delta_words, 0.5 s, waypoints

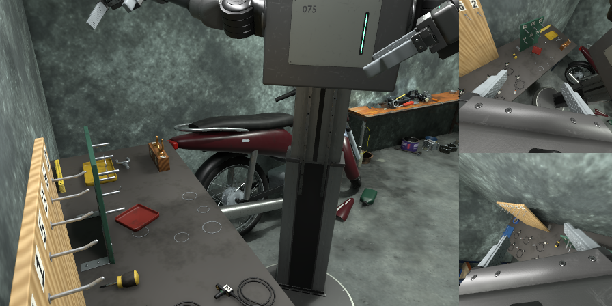R -260 36 786, -20 55 -81, -84 32 43, 110. L 245 99 565, -69 62 38, 46 -2 89, 110. Camera 652, 0 42 91, 100 0 0

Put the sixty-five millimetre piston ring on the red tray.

R up 14 L up 14
